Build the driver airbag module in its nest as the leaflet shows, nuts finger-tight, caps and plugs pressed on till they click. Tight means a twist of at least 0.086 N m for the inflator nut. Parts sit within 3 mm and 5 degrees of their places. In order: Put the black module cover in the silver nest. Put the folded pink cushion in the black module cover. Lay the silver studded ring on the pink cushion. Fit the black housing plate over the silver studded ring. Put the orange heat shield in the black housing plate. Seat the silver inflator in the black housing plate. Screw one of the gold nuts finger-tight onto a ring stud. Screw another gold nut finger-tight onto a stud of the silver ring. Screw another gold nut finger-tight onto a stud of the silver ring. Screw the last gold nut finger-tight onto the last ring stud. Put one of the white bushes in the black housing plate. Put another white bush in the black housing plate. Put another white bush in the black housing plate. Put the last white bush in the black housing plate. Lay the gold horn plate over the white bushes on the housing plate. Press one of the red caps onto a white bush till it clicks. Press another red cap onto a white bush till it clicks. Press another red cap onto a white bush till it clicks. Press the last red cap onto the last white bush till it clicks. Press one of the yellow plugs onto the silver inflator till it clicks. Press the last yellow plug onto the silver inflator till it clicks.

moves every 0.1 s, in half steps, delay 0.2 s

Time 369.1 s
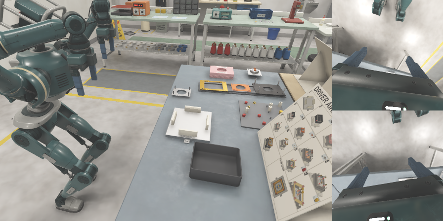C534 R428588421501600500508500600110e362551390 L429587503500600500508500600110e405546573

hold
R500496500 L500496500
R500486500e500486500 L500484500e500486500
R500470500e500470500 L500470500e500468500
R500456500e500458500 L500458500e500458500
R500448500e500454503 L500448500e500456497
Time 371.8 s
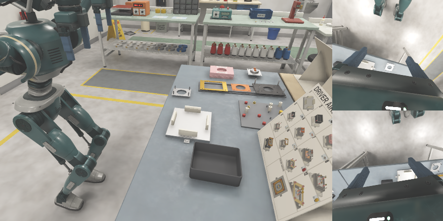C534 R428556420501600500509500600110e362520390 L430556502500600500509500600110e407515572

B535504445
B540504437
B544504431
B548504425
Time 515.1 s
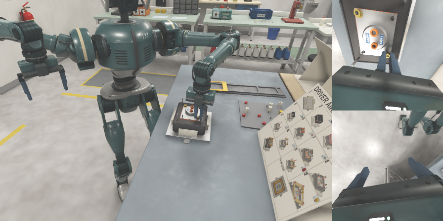C534 R392594417500600500579500562110e332547460 L534632434500600500594500466010e573567498

L501504498500500500508
hold
hold
L499498502500492500500
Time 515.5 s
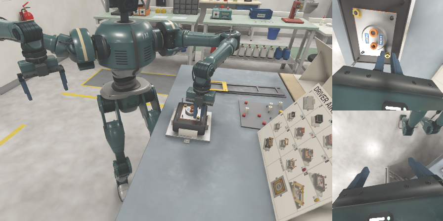C534 R392594417500600500579500562110e332547460 L534633434500600500594500465020e573567498

L500498500500452500500
L500498500500408500500
L500500500500382500500
L500500500500378503500
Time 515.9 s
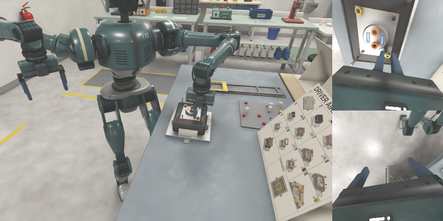C534 R392594417500600500579500562110e332547460 L534633434500600500595500470018e573567498

L500500500499378502500e498492499
L500500500499378502500
L498500499500380500500
L498500499500378503500
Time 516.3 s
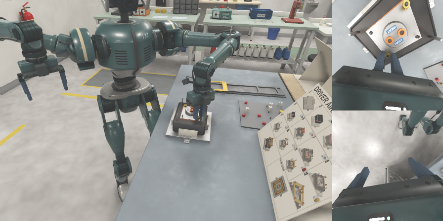C534 R393594417500600500579500562110e332547460 L534633434500600500580500559018e573567498

L500500500500378503500
L500500500499378502500e500492503
L500500500500380500500
L500498500500380500500
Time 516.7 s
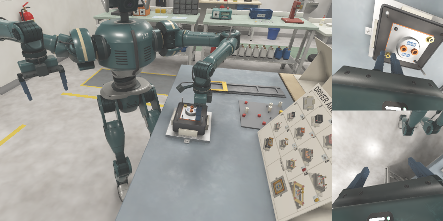C534 R392594417500600500579500562110e332547460 L534633434500600500507500600018e573566498

L500498500502378501500
L501500498500378503500
L500500500500378500500e498490499
L502500501500380500500
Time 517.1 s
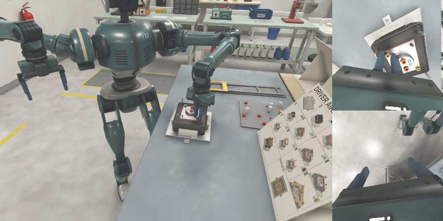C534 R392594417500600500579500562110e332547460 L534632434500600500428500570018e572565498

L500498500500378500500
L500500500500378503500
L500500500499378502500e497490498
L500500500500378500500
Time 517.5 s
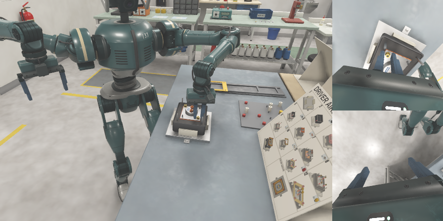C534 R392594417500600500579500562110e332547460 L534632434500600500401500489018e572564498

L500500500500380500500
L500500500502380501500
L500500500502378501500
L500500500500386500500e497488498
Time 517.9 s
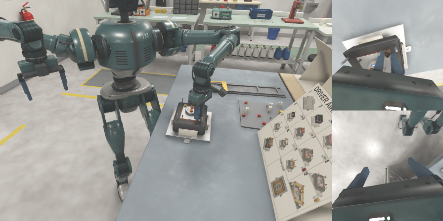C534 R392594417500600500579500562110e332547460 L534632434500600500444500417018e572563498

L500500500500428500500
L498498499499472502500
hold
L499500502500500500500
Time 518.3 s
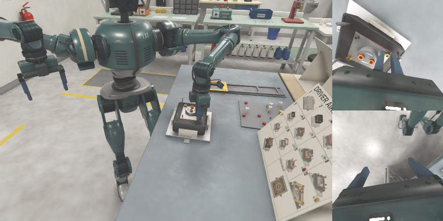C534 R392594417500600500579500562110e332547460 L534632434500600500515500401018e571561497

hold
hold
hold
hold
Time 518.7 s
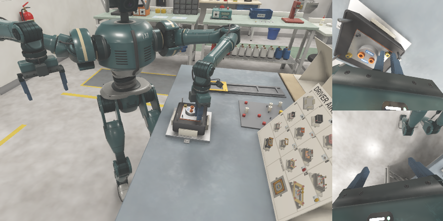C534 R392594417500600500579500562110e332547460 L534632434500600500517500401018e572561498

L500500500500500500482
hold
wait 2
L500500500500526500500
L500500500500572500500
